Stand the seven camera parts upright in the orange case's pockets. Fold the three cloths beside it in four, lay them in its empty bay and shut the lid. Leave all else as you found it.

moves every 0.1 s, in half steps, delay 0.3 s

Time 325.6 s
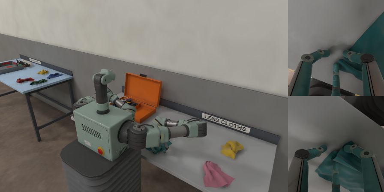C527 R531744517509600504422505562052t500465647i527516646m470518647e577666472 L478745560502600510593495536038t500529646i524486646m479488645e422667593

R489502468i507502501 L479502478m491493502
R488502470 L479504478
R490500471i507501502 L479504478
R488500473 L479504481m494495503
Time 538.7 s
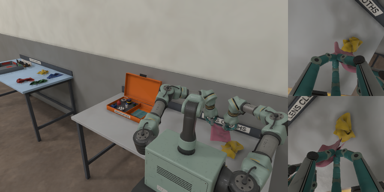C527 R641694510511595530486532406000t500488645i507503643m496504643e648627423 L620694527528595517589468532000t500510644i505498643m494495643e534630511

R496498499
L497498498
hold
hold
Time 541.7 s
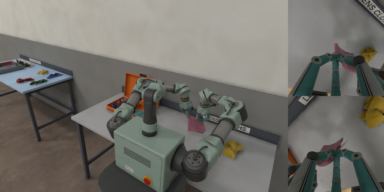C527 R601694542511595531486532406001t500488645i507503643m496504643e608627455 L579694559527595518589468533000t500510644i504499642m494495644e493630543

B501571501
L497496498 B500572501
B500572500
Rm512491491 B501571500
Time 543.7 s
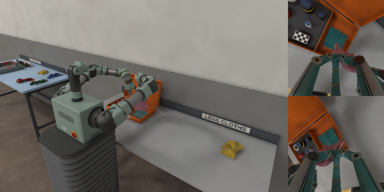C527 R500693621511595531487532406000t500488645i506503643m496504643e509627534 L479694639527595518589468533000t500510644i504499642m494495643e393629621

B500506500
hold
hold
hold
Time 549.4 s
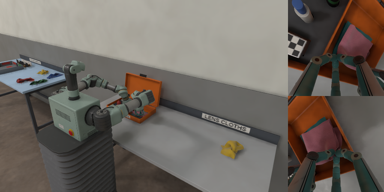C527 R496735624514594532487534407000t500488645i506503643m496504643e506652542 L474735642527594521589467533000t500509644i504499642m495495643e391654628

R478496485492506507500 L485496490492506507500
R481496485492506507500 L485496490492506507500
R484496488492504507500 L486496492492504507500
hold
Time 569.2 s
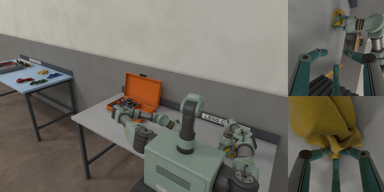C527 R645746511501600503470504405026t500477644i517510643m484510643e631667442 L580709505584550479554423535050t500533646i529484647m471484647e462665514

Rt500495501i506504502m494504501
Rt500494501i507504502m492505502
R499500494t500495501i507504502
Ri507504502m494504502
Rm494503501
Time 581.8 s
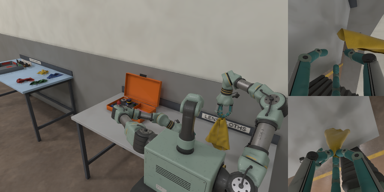C527 R616656490502600505486505401002t500489644i508503643m494503643e634602419 L580709505584550479554423535050t500533646i529484647m471484647e462665514

hold
hold
hold
hold
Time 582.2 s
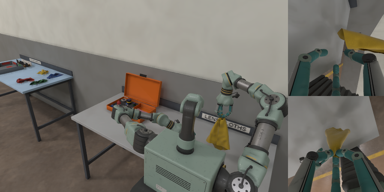C527 R616656490502600505486505401002t500489644i508503643m494503643e634602419 L580709505584550479554423535050t500533646i529484647m471484647e462665514

hold
hold
hold
hold
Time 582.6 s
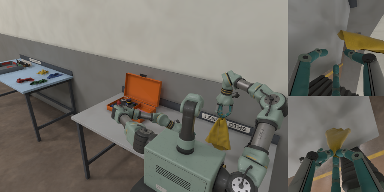C527 R616656490502600505486505401002t500489644i508503643m494503643e634602419 L580709505584550479554423535050t500533646i529484647m471484647e462665514

hold
hold
hold
hold
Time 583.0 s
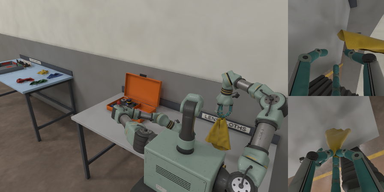C527 R616656490502600505486505401002t500489644i508503643m494503643e634602419 L580709505584550479554423535050t500533646i529484647m471484647e462665514

hold
hold
hold
hold
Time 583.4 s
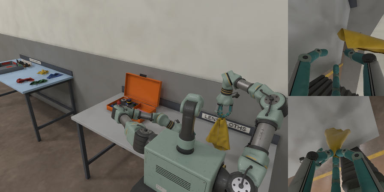C527 R616656490502600505486505401002t500489644i508503643m494503643e634602419 L580709505584550479554423535050t500533646i529484647m471484647e462665514

hold
R500498497500502500500 L501496496
R500498497500504500500 L502494494
R500498497500508500500 L505492494498498499500
R501498496502514501500 L509492492500496497500
R501498496502520501500 L512490492498494496500e511490506
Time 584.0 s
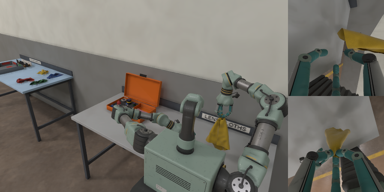C527 R616656490502600505485505401002t500489644i508503643m494503643e634602419 L580709505584550479554423535050t500533646i529484647m471484647e462665514

R501496496502526501500 L513488490498494496500e511492506
R501496496502530501500 L513484490498494496500
R501496496502534501500 L514486488498494496500
R498498496502536501500 L514486488498492496500
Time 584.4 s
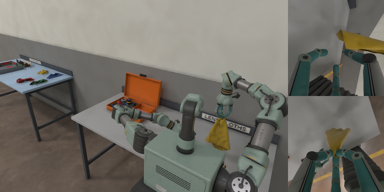C527 R616656490502600505478505403002t500489644i508503643m494503643e634602419 L581708504585549480552423536050t500533646i529484647m471484647e462664514

R498498496502538501500 L514486488499492494500
R500498497500538503500 L514484488499492494500
R501498496500538503500 L514484488499494494500
R501498496500536503500 L516484490498494496500
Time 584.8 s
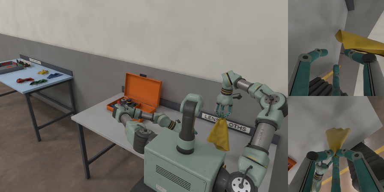C527 R616656490502600505460506408002t500489644i508503643m493503643e634601419 L583706503587547483549422539050t500533646i529484647m471484647e463664515

R501498496502536501500 L516486490498494496500
R501498496502538501500 L514486488498492496500
R501498496502538501500 L514486488498492496500
R498498496500538503500 L514486488498492496500
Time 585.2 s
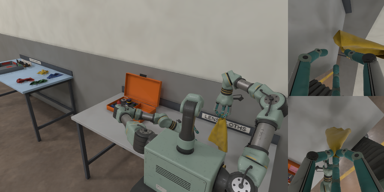C527 R616656490502600505445505417002t500489644i508503643m493503643e634601419 L585704503588544485546421541050t500533646i529484647m471484647e464665515

R498498496500538503500 L515486491499492494500
R500498497500538503500 L516484490499494494500
R501498496502536501500 L513486490499494494500
R501498496502534501500 L514486488498494496500
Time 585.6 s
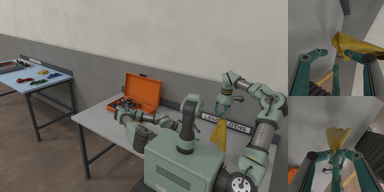C527 R616656490502600505427505431002t500489644i507504643m493503643e634601419 L588702501590542489543421544050t500533646i529484647m471484647e466669515

R501496496502532501500 L513486490498492496500
R501496496502528501500 L513486490498492496500
R500496497500524500500 L512488492498494496500
R500498497500518500500 L509490492500496497500
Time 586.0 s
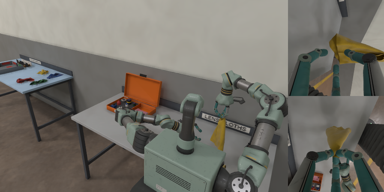C527 R616656490502600505415504447002t500489644i507504643m493503643e634601419 L590700501591540492539420546050t500533646i529484647m471484647e467672515

R498498496500512500500
L504494495501498498500
hold
hold
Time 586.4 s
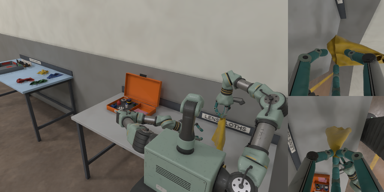C527 R616656490502600505409504458002t500489644i507504643m493503643e633601419 L592699500592538494536420548050t500533646i529484647m471484647e468674515

R501498496
hold
hold
hold
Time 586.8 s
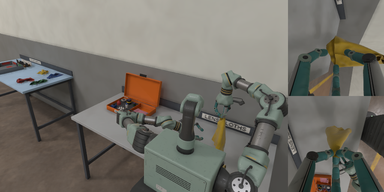C527 R616656490502600505409504460002t500489644i507504643m493503643e634601419 L592699500593537495535419548050t500533646i529484647m471484647e468675515

hold
R501498496
hold
hold
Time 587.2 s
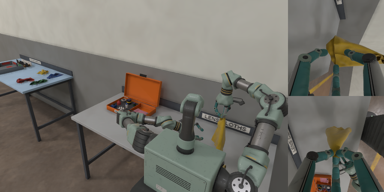C527 R616656490502600505409504460002t500489644i507504643m493503643e634601419 L592699500593537495535419548050t500533646i529484647m471484647e468675515

hold
L501498496501502498500t500499500i498501500m502501500
L501498496504506498500t500496500i496502500m505502500
L502500494509510495500
L503500493515516491500t500499500i498501499m502501499e505486504
L506502489520522488500t500495499i493504498m507504498e507474508
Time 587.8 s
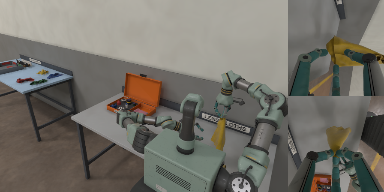C527 R616656490502600505409504460002t500489644i507504643m493503643e634601419 L592699500593537495535419548050t500533646i528484647m471484647e468675515

L507502488527528486500t500498500i499501500m500501500
L510502488529530482500t500497499i496503499m505503499
L510502488531532481500t500501501i502499501m498499501
L512504489531532481500
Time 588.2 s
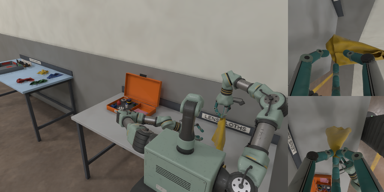C527 R616656490502600505409504460002t500489644i507504643m493503643e634601419 L593699499594534489535414538038t500528646i523487646m478487646e469672515

L510502490532532482500
L509502489532532482500m498499500
L507502488532534482500
L507504488531534484500
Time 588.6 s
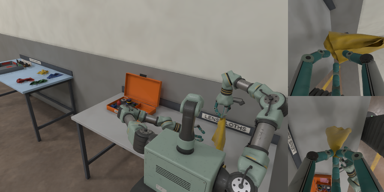C527 R616656490502600505409504460002t500489644i507504643m493503643e634601419 L594700497594527478531407517038t500528647i523487646m477487647e473662518

L508504486531534484500
L510504488531534484500
L510504488531534484500
L510504488532534482500
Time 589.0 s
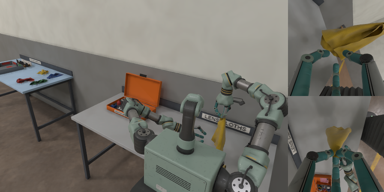C527 R616656490502600505409504460002t500489644i507504643m493503643e634601419 L596700496591523466523403496040t500528647i524486646m476486646e481653520

L511502486532534482500
L511502486532534482500
L510502488532534482500
L510502488531534484500
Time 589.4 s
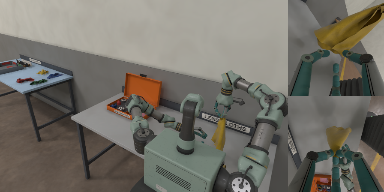C527 R616656490502600505409504460002t500489644i507504643m493503643e634601419 L597701494586522455513403479040t500528647i524486646m476486646e486651521

L510502488531532484500
L510502488527530486500
L509500489524526486500
L506500492519520489500
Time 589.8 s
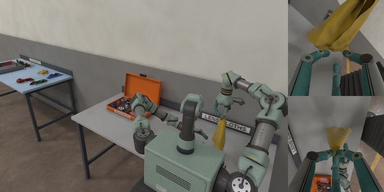C527 R616656490502600505409504460002t500489644i507504643m493503643e634601419 L598702492578523442496409459040t500528647i524486646m476486646e495648522

L503498493513514493500
hold
hold
hold
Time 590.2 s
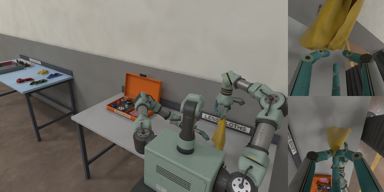C527 R616656490502600505409504460002t500489644i507504643m493503643e634601419 L600703491571525435484415450040t500528647i524486646m476486646e500648522

hold
L509498495
L519500495
L532500492
L540502491
